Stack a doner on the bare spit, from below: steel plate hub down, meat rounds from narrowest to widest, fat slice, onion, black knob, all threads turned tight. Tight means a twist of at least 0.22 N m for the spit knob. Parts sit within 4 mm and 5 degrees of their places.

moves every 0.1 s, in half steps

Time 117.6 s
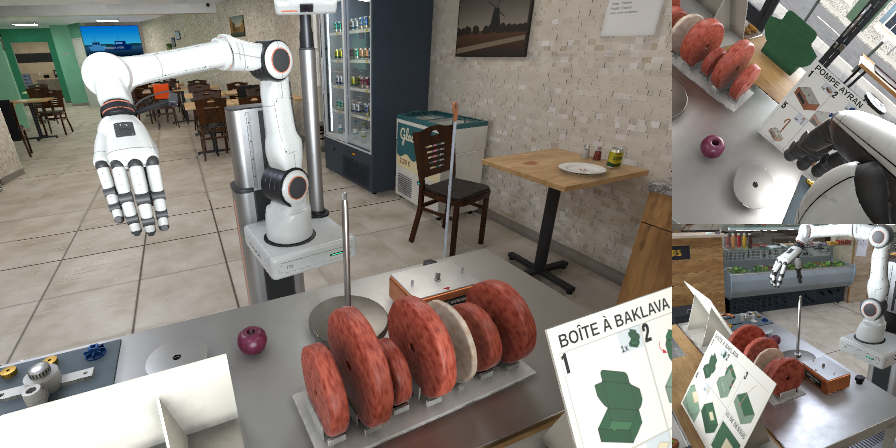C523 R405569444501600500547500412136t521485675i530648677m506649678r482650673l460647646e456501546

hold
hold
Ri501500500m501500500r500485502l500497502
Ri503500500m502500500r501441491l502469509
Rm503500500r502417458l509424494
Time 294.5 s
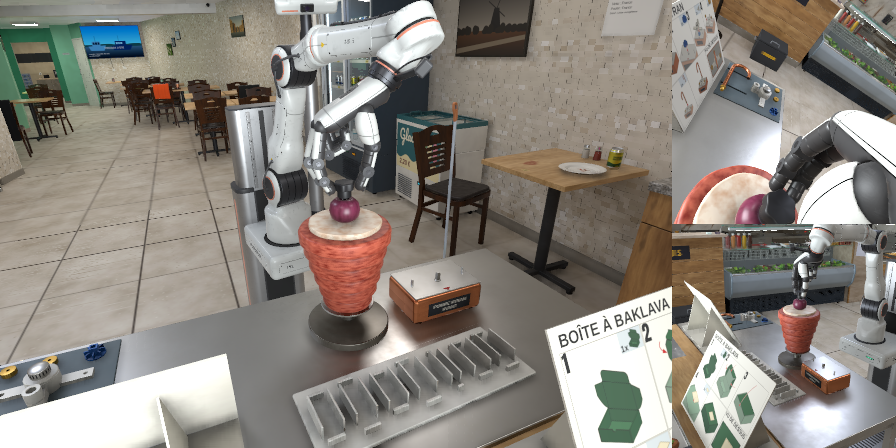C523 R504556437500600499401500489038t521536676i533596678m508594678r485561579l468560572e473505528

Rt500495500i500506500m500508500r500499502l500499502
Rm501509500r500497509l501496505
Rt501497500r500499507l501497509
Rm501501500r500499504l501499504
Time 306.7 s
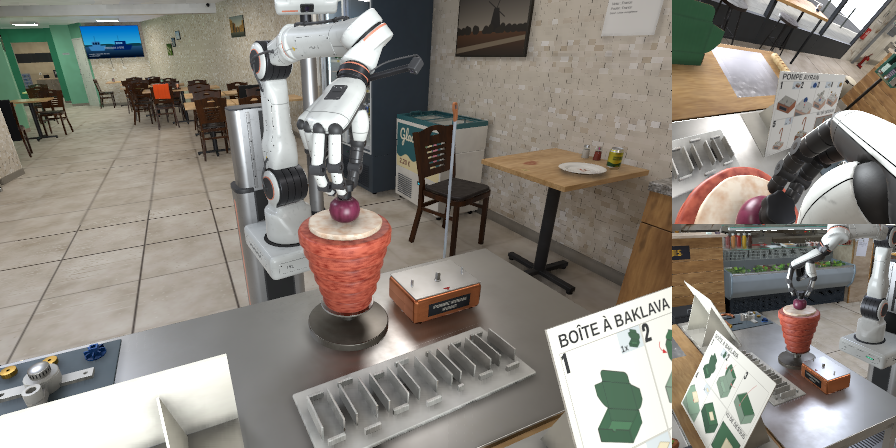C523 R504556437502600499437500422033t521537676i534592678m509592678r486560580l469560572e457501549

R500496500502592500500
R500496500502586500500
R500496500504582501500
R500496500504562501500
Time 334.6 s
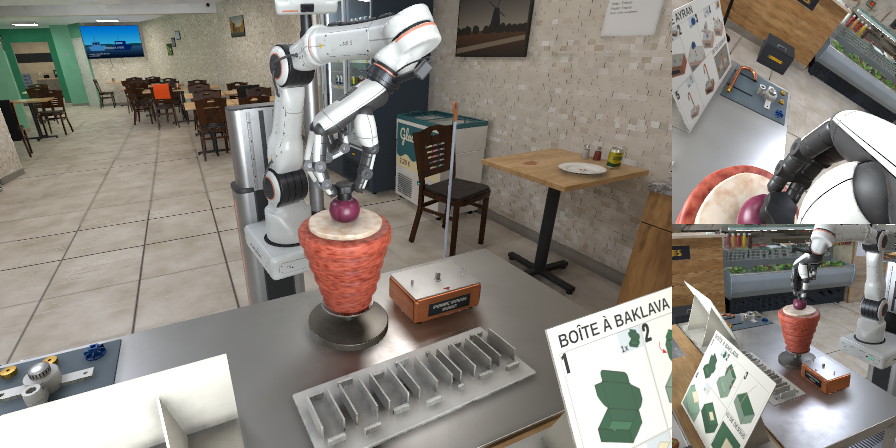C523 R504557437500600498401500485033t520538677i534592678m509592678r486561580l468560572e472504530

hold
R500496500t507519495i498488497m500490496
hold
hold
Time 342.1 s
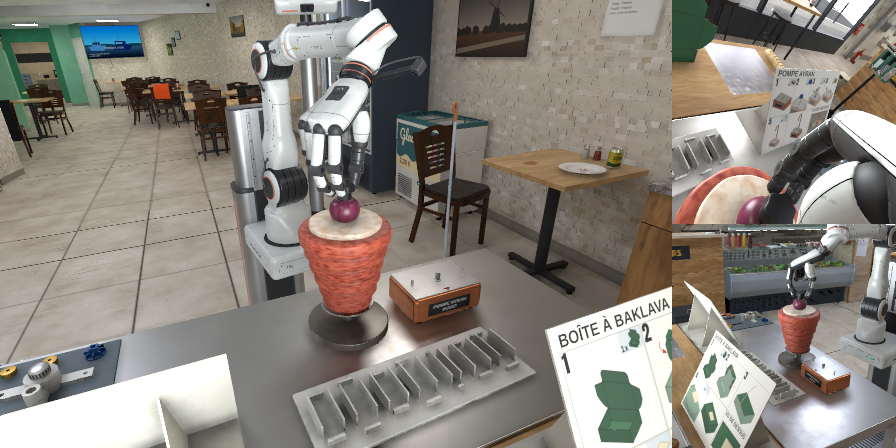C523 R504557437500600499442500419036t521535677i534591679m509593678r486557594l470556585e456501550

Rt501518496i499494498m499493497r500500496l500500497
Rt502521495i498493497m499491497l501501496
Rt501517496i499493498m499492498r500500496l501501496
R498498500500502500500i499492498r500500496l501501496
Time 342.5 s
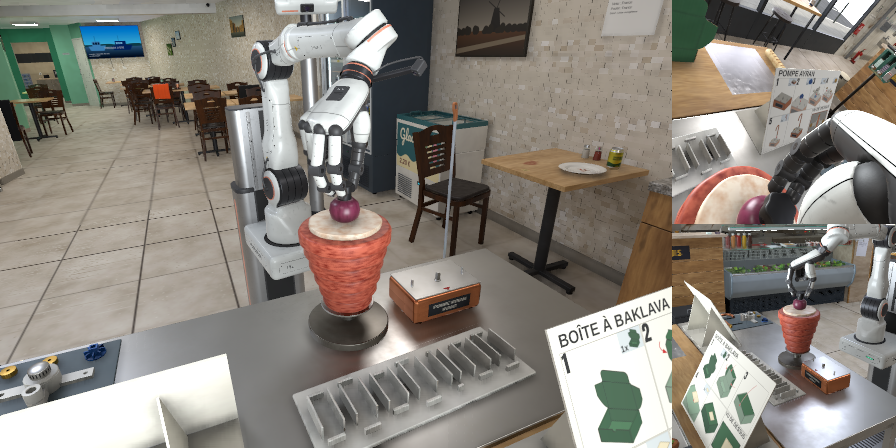C523 R504557437500600499442500419033t521538677i534591678m508592678r486557589l470557580e456501550

R498498500500522500500t502519496i499491498m500490497r500500496
R498498502500550500500t502521495r500501496l500501497
R498500502500572500500t504523494i498490497m500489496r499501496l500501497
R498500502502584498500t507524494m499488495r499501496l500501497
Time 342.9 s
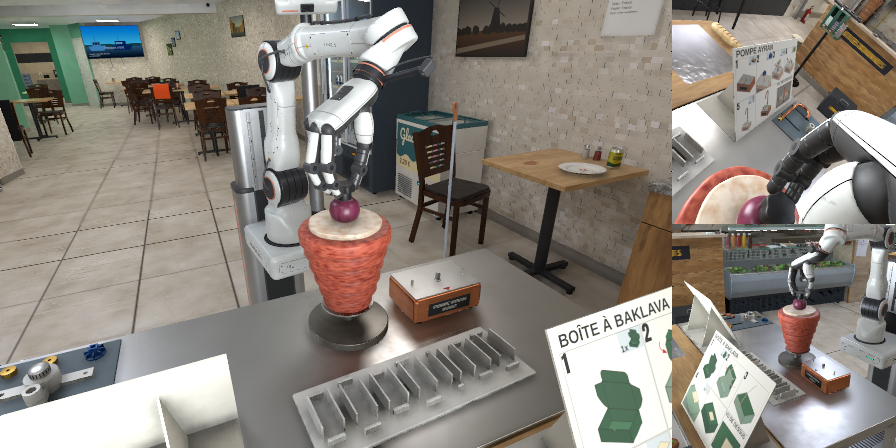C523 R504557437500600498415499448031t514539676i535590678m509592678r486558584l470558576e463502542

R500500500502582498500t510523494m499488495r499501496l500501497
R500502502502572498500t515523494l500501497
R500502500504546501500t518522495i497490497r500502498
R500502500504520501500
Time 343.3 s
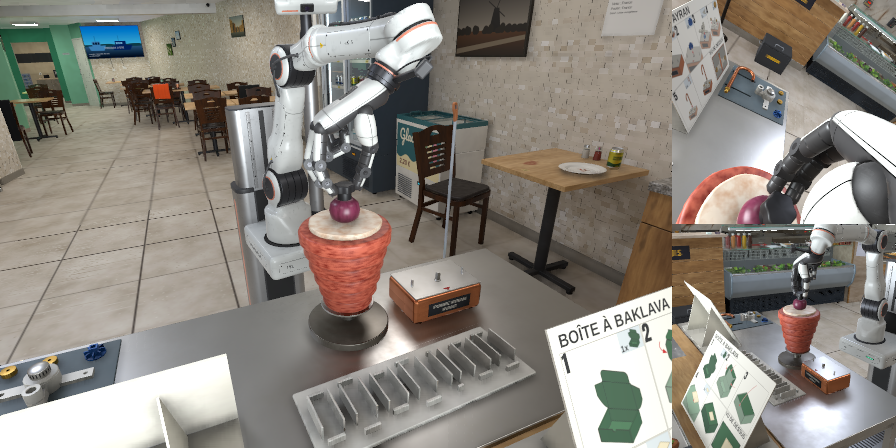C523 R504557437500600498401500488030t513540676i534591678m509592678r486559580l469559572e473505529

Rt520522495r500502499
hold
Rt509519495i498488497m500491497
R499502494t502508498i499494499m500497499
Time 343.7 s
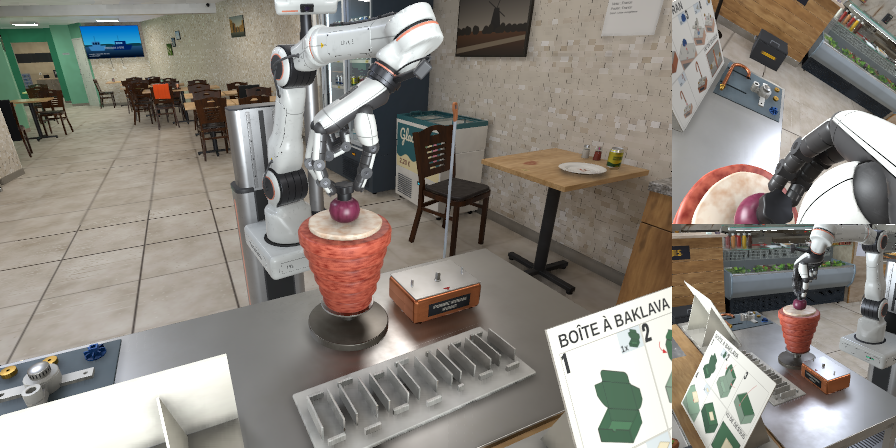C523 R504557438500600499401500489032t521539677i534593678m508590678r486561579l469559572e473505528

Rt498500500i500499500m500501500r500499500
Rt498499500i500501500m500502500
Rt500498500i500501500m500502500
Rt501498500i500502500m500502500
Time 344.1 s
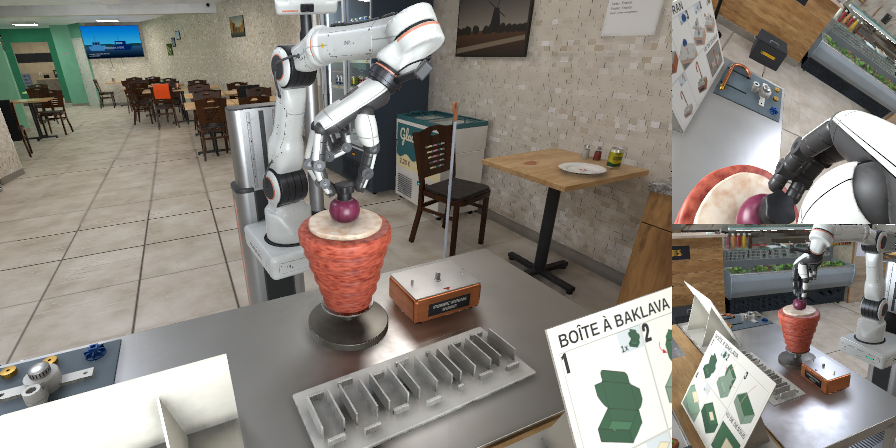C523 R504557437500600499401500489036t519537677i534595679m508594678r486560580l469559572e473505528

Rt501496500i500504500m500504500r500500501l500500501
Rt501494500i500507500m501509500r500499502l500499502
Rt502495500m501510500r500498508l501497507
Rm501505500r500499506l501498504
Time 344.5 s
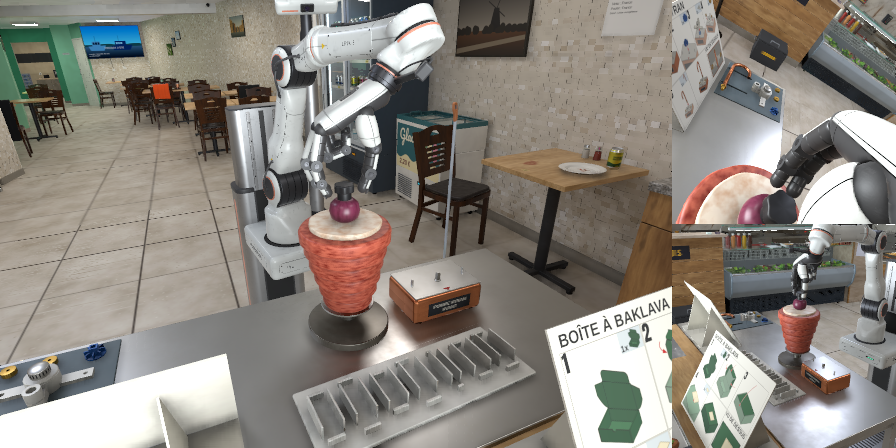C523 R504557437500600499401500489051t520531677i534602679m509604678r486558585l469557577e474505527

Ri500501499m501500500r500499504l501498507
Rm500498500r500500503l501499506
hold
R498498502500478500500r500500503
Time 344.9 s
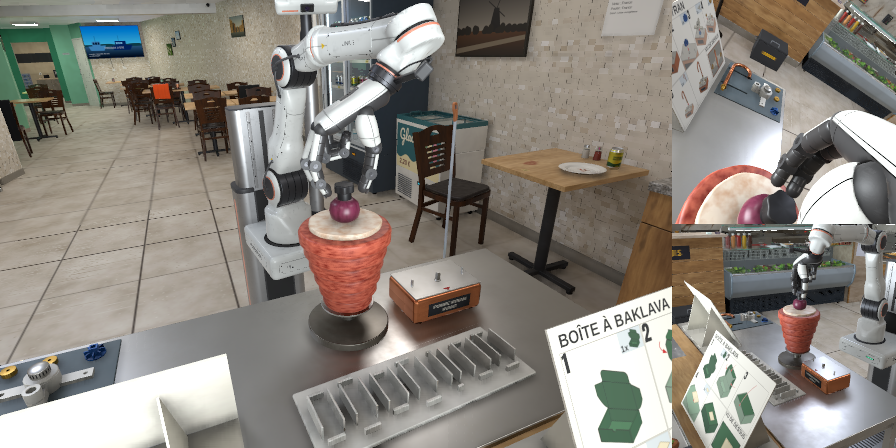C523 R504557437500600499401500487051t521530677i534602678m509602678r486558589l470555583e473505528

R498498502500450500500r500500503l500500502
R495496503500430500500r500500503
R498496502500418500500r500500503
R500496502498418500500
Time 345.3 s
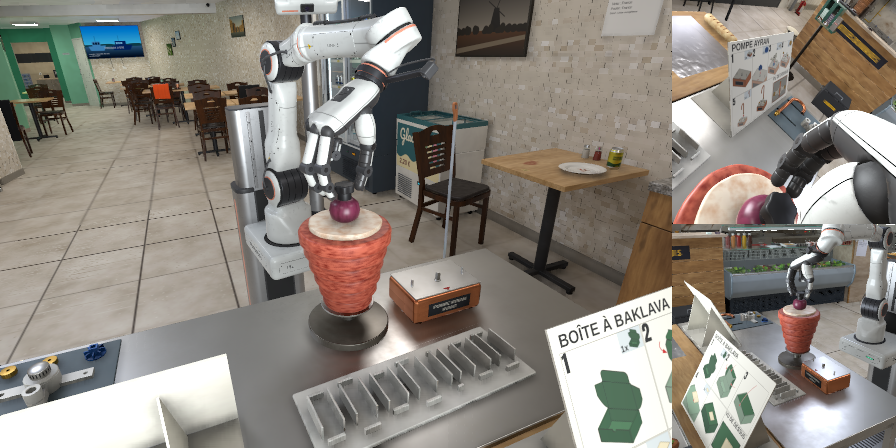C523 R504557437499600501422500438051t521530677i534602678m509602678r486557593l469555585e464502540

R500496502496428499500t500502500i500499500m500498500
R498496502496454499500t500505500i500496500m500495500
R498496502496482497500m500495500
Rt500504500i500496500m500495500
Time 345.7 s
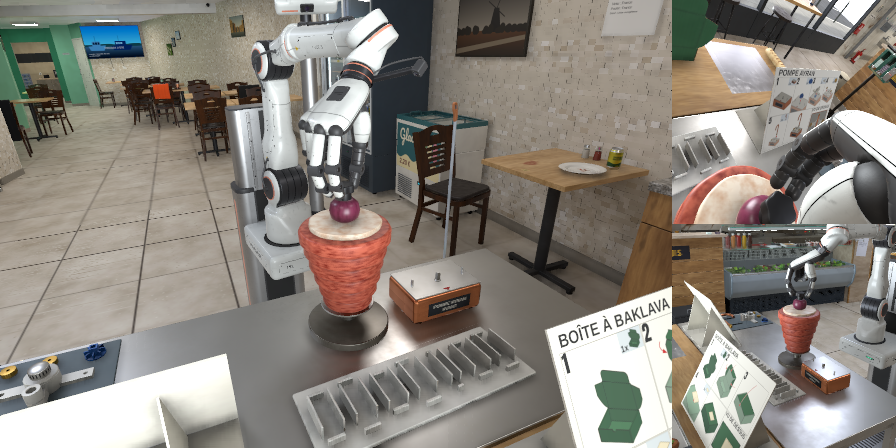C523 R504557437500600500442500419042t521535677i534599678m509597678r486557594l469555585e457501549

Rt500504500i500496500m500495500
Rt501500500i500496500m500495500
Rt500499500i500496500m500495500
Ri500496501m500500499
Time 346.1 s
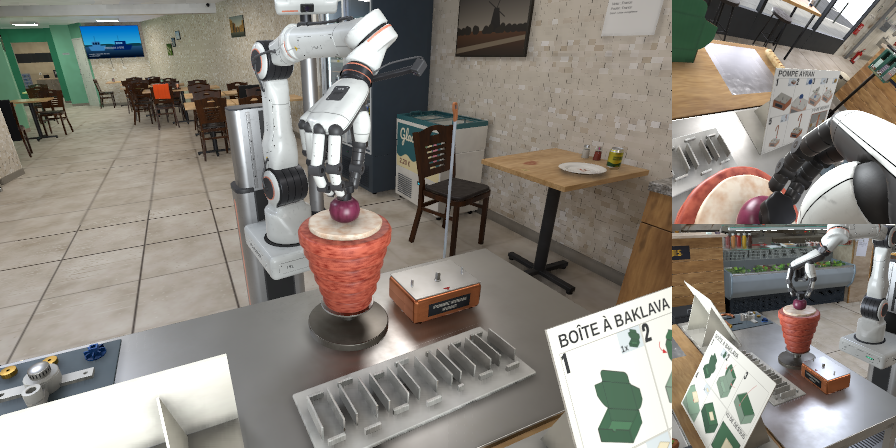C523 R504557437500600499442500419037t521535677i534594678m509593679r486557594l469555585e456501550

Ri500496500
Ri500495500
Rt500504500i500498500m500499500
Rt501511498i499495499m500495499r500500497l501501497
Rt501514497i499493498m500494498r500500496l501501496
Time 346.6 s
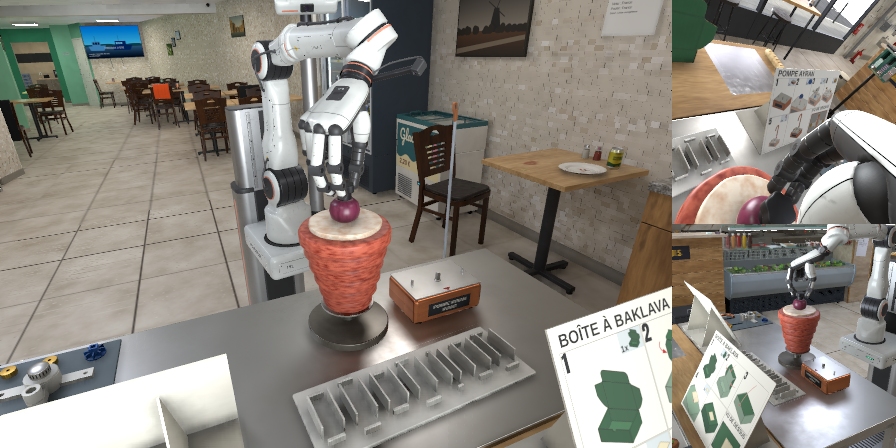C523 R504557437500600499441500419034t521537677i534591679m509593678r486557592l470556583e456501550

Rt501515497i498492498m500493498r500500496
R498498500500502500500t501515496i498491497r500500496l501501496
R498500500500522500500r499500496
R498500502500548500500r499500496l501501497
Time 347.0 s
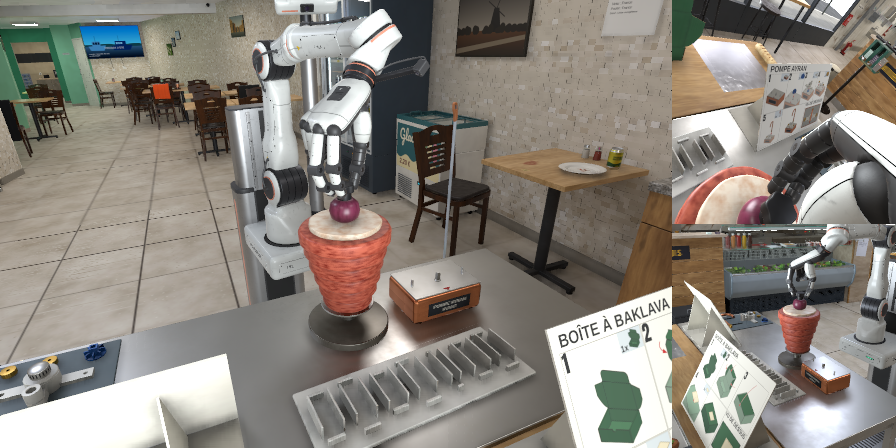C523 R504557437500600499433499426033t519537676i534590678m509593678r486557587l470557579e458501548

R498500502502570500500t503515497i499492498r500501496l500501497
R497500504502586498500t507517497m499491497r500501496l500500497
R500500502502584498500t510519496i498491497m499490496r500501496l500501497
R500502500502572500500t512521495i497489497m499489496l500501497
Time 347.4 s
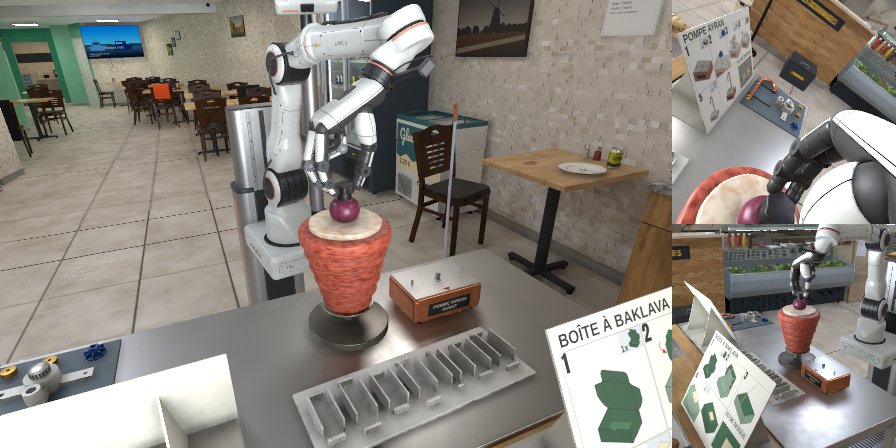C523 R504557437501600498403500475031t514539676i535590678m509593678r486558582l469558574e469503534

R500504500504544501500r499502498
R500502502504520501500t515520495r499502498l500501498
Ri497488496
hold
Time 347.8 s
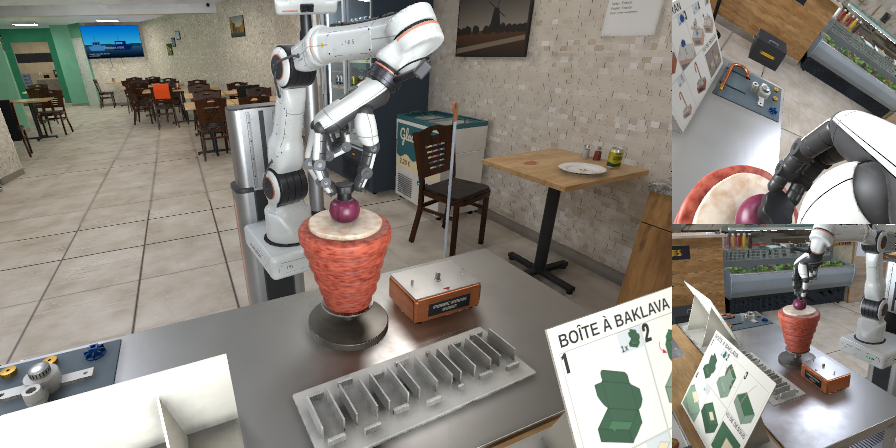C523 R504556438500600499401500490031t521539676i534592678m508591677r485560580l469560572e473505528

Rt506517496i498488497m500493497r500501499
Rt502507499i499494499m500497499
Rt499500500i501500500m500501500r500500501
Rt499499500i500501500m500501500r500499501
Rt500498500i500501500m500502500
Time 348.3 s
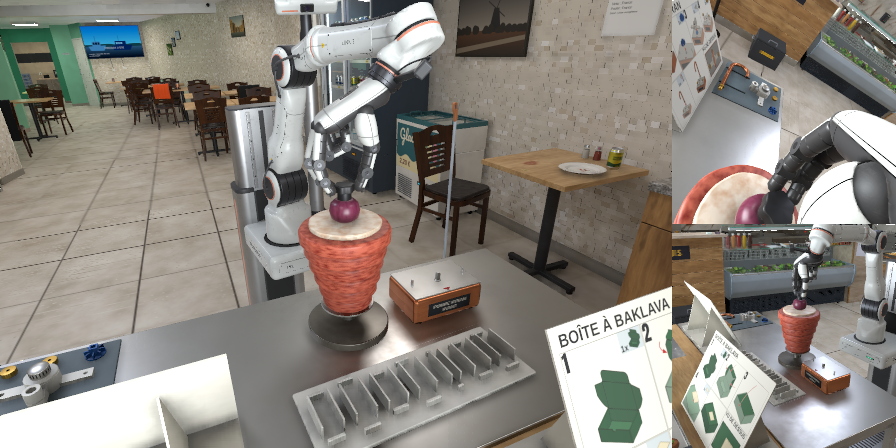C523 R504557438500600499401500490034t520538676i534594679m508593678r486560580l469560572e474505527

R498502498t500498500i499502500m500502500
R498502498500498498500t501495500i500504500m500505500l500500501
Rt501493500i500509499m501509500r500499506l500499502
Rt501496500i500506499m502509500r500499505l501497507
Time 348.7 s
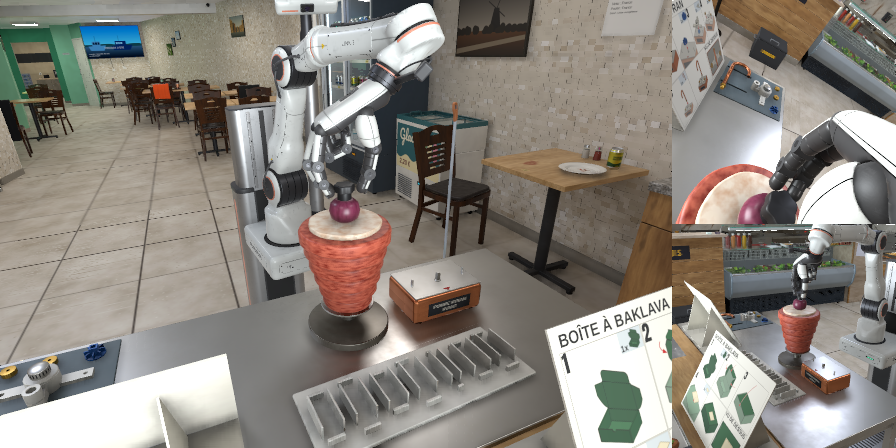C523 R504557437500600499401500489045t521532676i534599678m508599678r486559582l468559573e474505527

Rm501504500r500498510l501498504
R498498502500498500500l501498507
R496498501500478502500m500499500r500499506l501499506
R496496501500450502500m500499500r500500503l501499505
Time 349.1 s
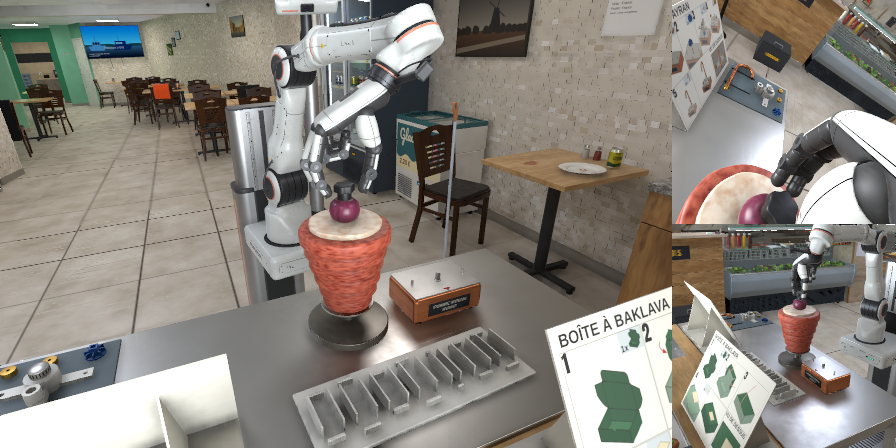C523 R504557437500600500402500483050t521531676i534603678m509603678r486557592l469556582e472505529

R498496502500428500500
R498496502500416500500l500500501
R498496502498418500500
R497496504496428499500t500501500i500499500m500499500
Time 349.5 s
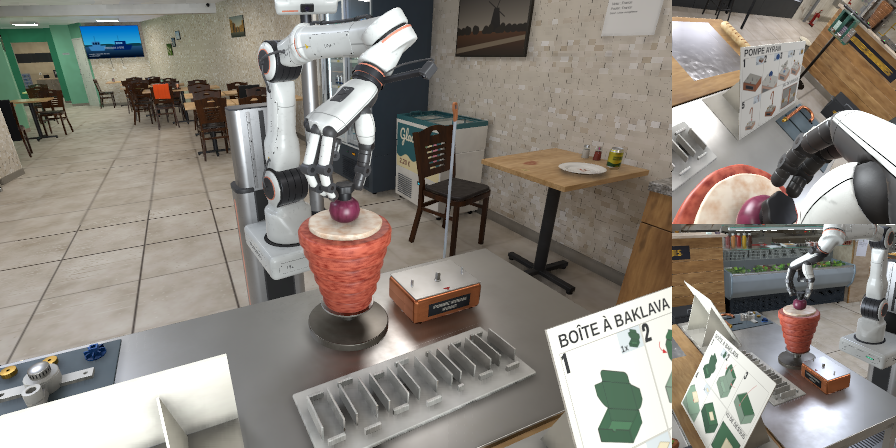C523 R504557437499600501427500432050t521531676i534603678m509602678r486557593l470556584e461502543

R499496504496456497500t500504500i500496500m500495500
R500496502496484497500
Rt500504500i500496500m500495500
Rt500503500i500496500m500495500
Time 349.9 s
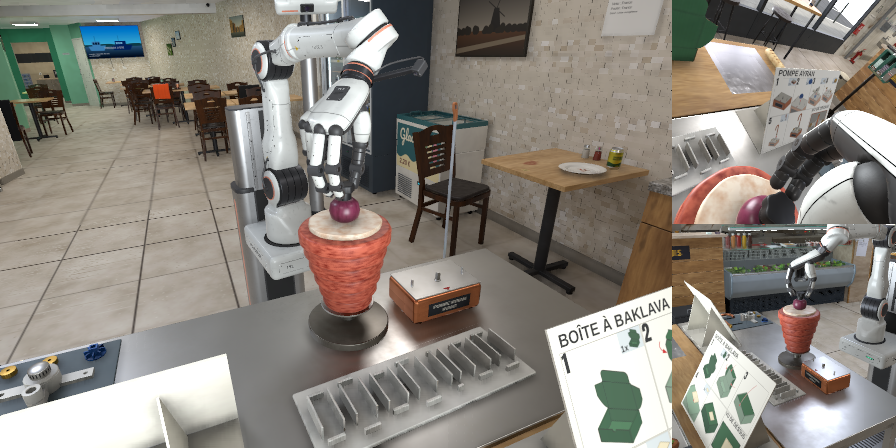C523 R504557437500600500442500419042t521535676i534599678m509598678r486557593l469556584e457501549

Rt500503500i500496500m500495500
Rt500498500i500496500m500495500
Ri500496500m500501500
Ri500496500m500501500
Ri500496500
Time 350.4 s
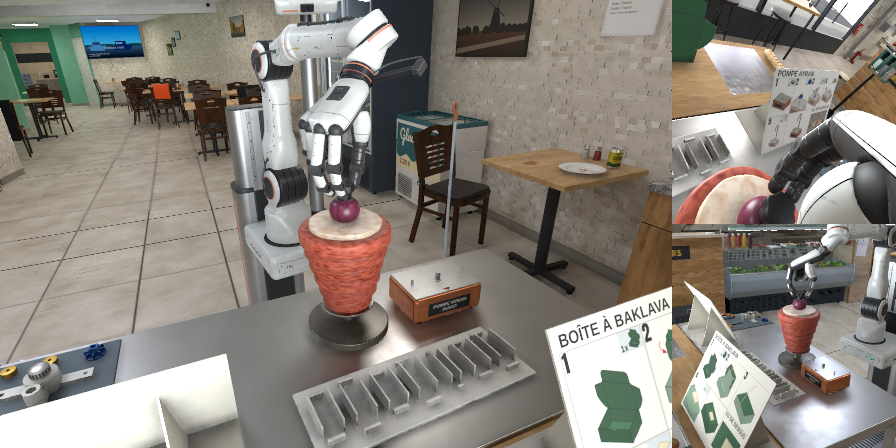C523 R504557437500600499441499419038t521534676i534592678m509594678r486557593l469556584e457501549

Rt501503500i499500500m500498500
Rt501511498i499496499m500494498r500500498l501500498
Rt502519496i499492498m500491497r500500496l501501496
Rt501515497i499493498m500493497r500500496
Rt501515497i499492498m500492497r500500496l501501496
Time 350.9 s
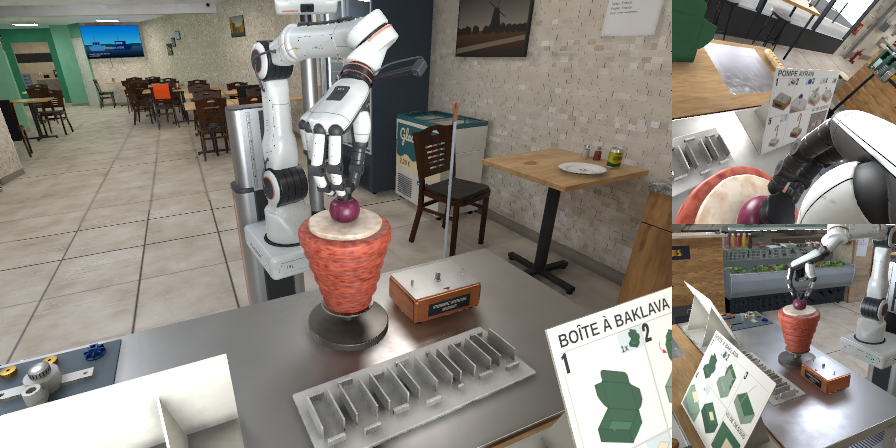C523 R504557437500600499441499419033t521537676i534591678m509592678r486557589l470557580e457501549

Rr500500496l501501497
Rr500501496l500501497
R498500500500522500500r500501496l500501497
R498500500500550500500
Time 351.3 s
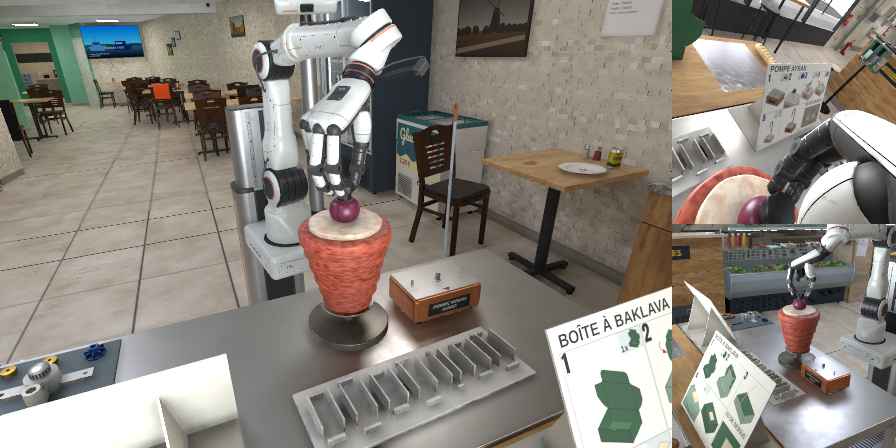C523 R504557437500600499432499426033t519537676i534590678m510593678r486558584l470558576e458501548

R498500502500570498500t502516496m499491497r500501496l500501497
R498500502502584498500t507518496i498492498m499490497l500501497
R498502502502582500500t510520495i498491497m499488496r499501497
R500502500504572501500t512521495i498490497r499502498
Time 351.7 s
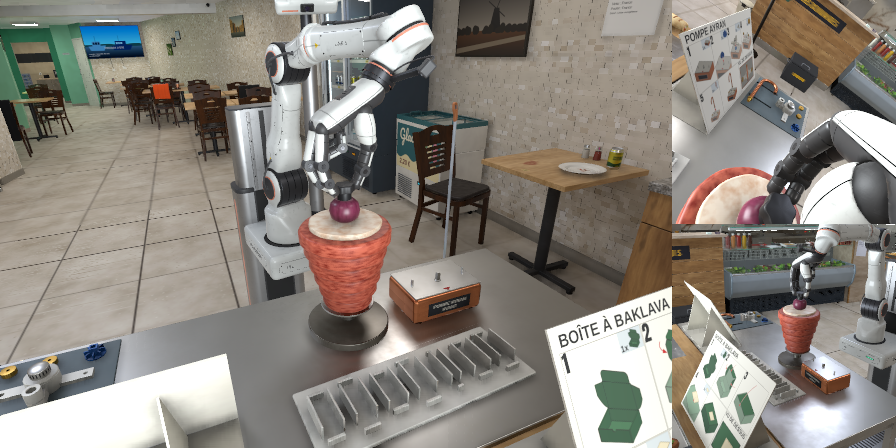C523 R503557437500600498403500475030t512539675i534590678m509591678r486559581l469559573e469503534

R502502502504548499500t516521495
Rt517520495i497489497r500502499l500500499
R500502500502506500500
hold
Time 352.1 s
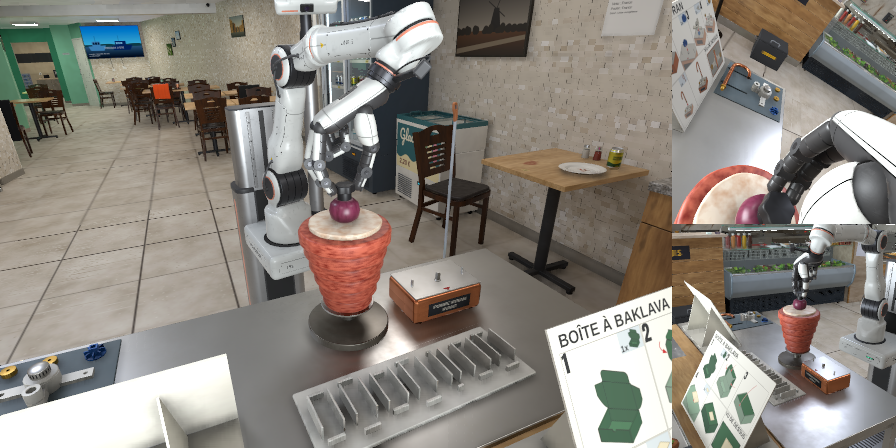C523 R504556438500600499401500489031t517539676i534592678m509592678r486561580l469559572e473505528

Rt510517496i497489497m499491497
Rt504507499i499495499m500496499
Rt500499500i501500500m501500500
Rt501499500i500501500m500501500
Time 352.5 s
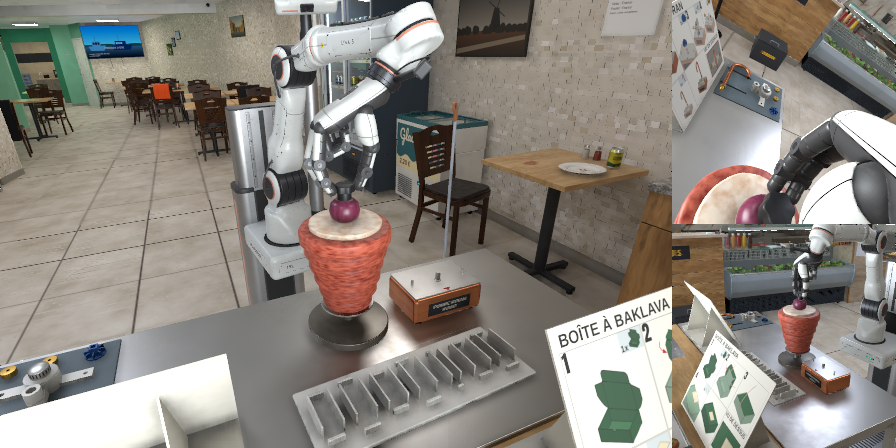C523 R504556437500600499401500489034t516538676i535593678m509593678r486561580l469559572e473505528

Rt501498500i500502500m500502500
Rt501498500i500502500m500502500
R498502500t501496500i500505500m500505500r500499501l500500501
Rt502494501i499509500m500509500r500499502l500499502
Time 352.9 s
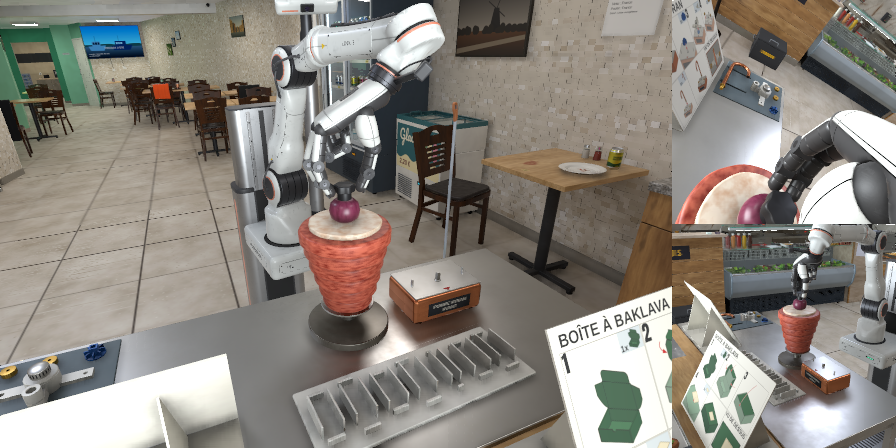C523 R504557437500600499401500490039t517535676i535596678m509596678r486560580l469559572e474505527

Rt503496501i499507500r500497509l501497507
Rt503498501i499503500m500503500r500497507l502496507
R498498502500498500500r500499503l501498507
R498498502500476500500r500498504l501500505
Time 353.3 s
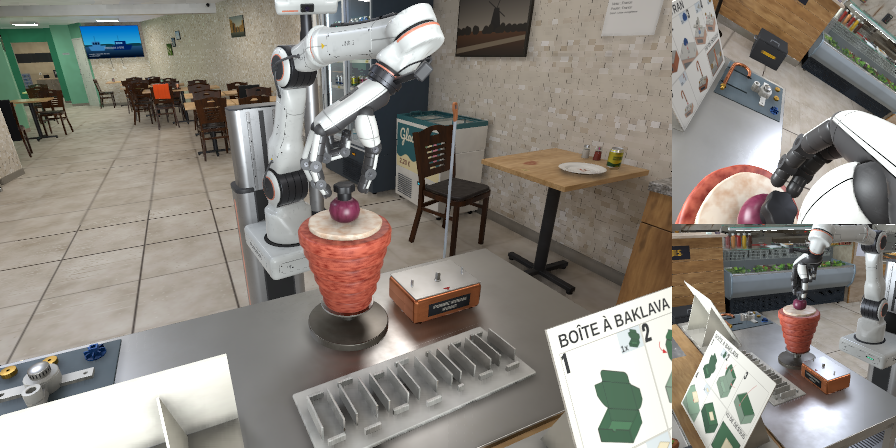C523 R504557437500600500401500487050t520531677i534602678m509603678r486557587l469555581e473505528

R498498502500450500500t501500500l500501504
R496496501500428500500r500500503l501500502
R498496502498416500500r500501502l500500501
R500496502498420500500r500501502
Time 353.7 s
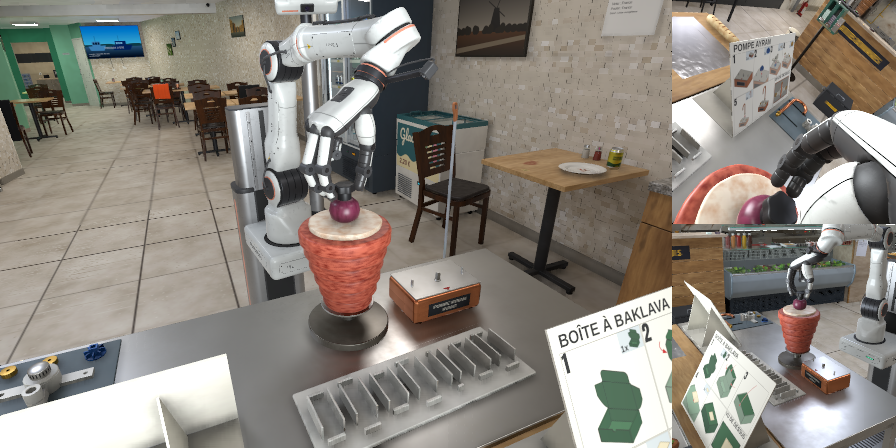C523 R504557437500600501422500437050t521531677i534602678m509602678r486556592l470556584e464502540

R500496502496430499500t500502500i500497500m500498500r500501502
R498496502496456499500t500506500i500494500m500495500
R498496502496482499500i500494500m500495500
Rt500505500i500494500m500495500
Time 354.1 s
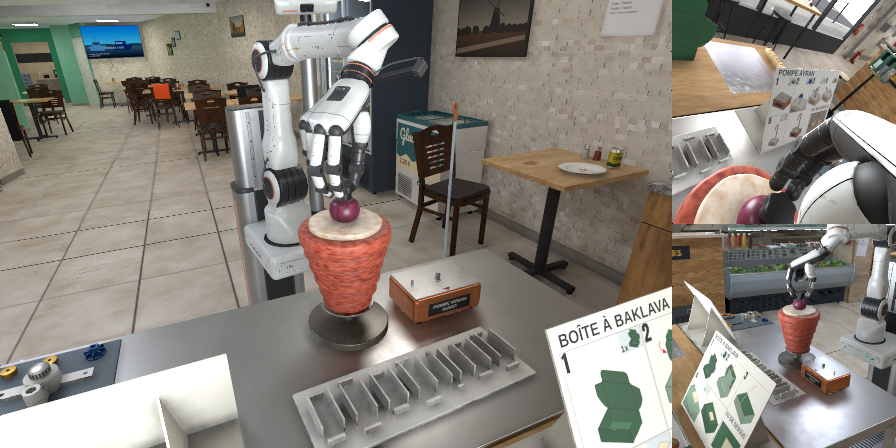C523 R504557437499600500442499419040t521536677i534596678m509597678r486557593l469556584e457501549

Rt500500499i500494500m500495500
Rt501500500i500494500m500495500
Ri500493500m500495500
Ri500498500m500499500
Rt501510498i499495498m500496498r500500499l501500499
